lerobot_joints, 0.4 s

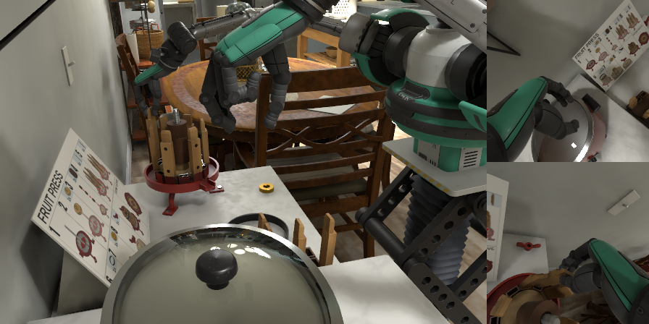R joints 118 42 -122 72 76 -64 68, 656 -339 254, 2 -1 -100, 83 -55 3, 4, tips 14 36 125, 25 55 126, 6 57 125, -11 43 56, -22 42 51. L joints 104 60 -66 87 87 -88 12, 536 313 428, -1 -1 -100, -96 27 0, 33, tips 15 -22 124, 23 -71 126, 6 -71 125, -10 -40 66, -22 -39 59. Torso joints 315. Base. Camera 649 781 591, -20 -89 -42, -97 23 -3
{"right_j1.pos": 118.1, "right_j2.pos": 41.8, "right_j3.pos": -122.3, "right_j4.pos": 72.2, "right_j5.pos": 76.5, "right_j6.pos": -63.5, "right_j7.pos": 68.4, "right_grip.pos": 5, "right_thumb_x.pos": 14.3, "right_thumb_y.pos": 36.0, "right_thumb_z.pos": 125.1, "right_index_x.pos": 24.5, "right_index_y.pos": 54.5, "right_index_z.pos": 126.0, "right_middle_x.pos": 5.6, "right_middle_y.pos": 56.5, "right_middle_z.pos": 125.5, "right_ring_x.pos": -10.5, "right_ring_y.pos": 43.1, "right_ring_z.pos": 55.8, "right_little_x.pos": -22.2, "right_little_y.pos": 42.2, "right_little_z.pos": 51.0, "left_j1.pos": 103.9, "left_j2.pos": 60.5, "left_j3.pos": -65.6, "left_j4.pos": 87.0, "left_j5.pos": 86.5, "left_j6.pos": -87.7, "left_j7.pos": 11.6, "left_grip.pos": 35, "left_thumb_x.pos": 15.1, "left_thumb_y.pos": -22.5, "left_thumb_z.pos": 124.3, "left_index_x.pos": 23.4, "left_index_y.pos": -70.9, "left_index_z.pos": 125.6, "left_middle_x.pos": 6.2, "left_middle_y.pos": -70.8, "left_middle_z.pos": 125.4, "left_ring_x.pos": -9.8, "left_ring_y.pos": -40.1, "left_ring_z.pos": 65.7, "left_little_x.pos": -21.7, "left_little_y.pos": -39.2, "left_little_z.pos": 59.2, "t1.pos": 315.4, "forward.pos": 0.0, "left.pos": 0.0, "turn_left.pos": 0.0}

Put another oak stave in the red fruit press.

{"right_j1.pos": 117.9, "right_j2.pos": 42.7, "right_j3.pos": -122.5, "right_j4.pos": 74.5, "right_j5.pos": 75.3, "right_j6.pos": -63.5, "right_j7.pos": 70.1, "right_grip.pos": 0, "right_thumb_x.pos": 18.8, "right_thumb_y.pos": 58.9, "right_thumb_z.pos": 116.9, "right_index_x.pos": 21.2, "right_index_y.pos": 43.0, "right_index_z.pos": 122.0, "right_middle_x.pos": 6.0, "right_middle_y.pos": 47.0, "right_middle_z.pos": 121.1, "right_ring_x.pos": -10.7, "right_ring_y.pos": 43.4, "right_ring_z.pos": 55.5, "right_little_x.pos": -21.5, "right_little_y.pos": 41.3, "right_little_z.pos": 50.7, "left_j1.pos": 103.9, "left_j2.pos": 60.5, "left_j3.pos": -65.6, "left_j4.pos": 87.1, "left_j5.pos": 86.5, "left_j6.pos": -87.7, "left_j7.pos": 11.6, "left_grip.pos": 35, "left_thumb_x.pos": 15.2, "left_thumb_y.pos": -22.5, "left_thumb_z.pos": 124.3, "left_index_x.pos": 23.4, "left_index_y.pos": -70.9, "left_index_z.pos": 125.5, "left_middle_x.pos": 6.2, "left_middle_y.pos": -70.8, "left_middle_z.pos": 125.4, "left_ring_x.pos": -9.9, "left_ring_y.pos": -40.0, "left_ring_z.pos": 65.3, "left_little_x.pos": -21.5, "left_little_y.pos": -39.1, "left_little_z.pos": 59.3, "t1.pos": 315.4, "forward.pos": 0.0, "left.pos": -0.1, "turn_left.pos": 0.0}
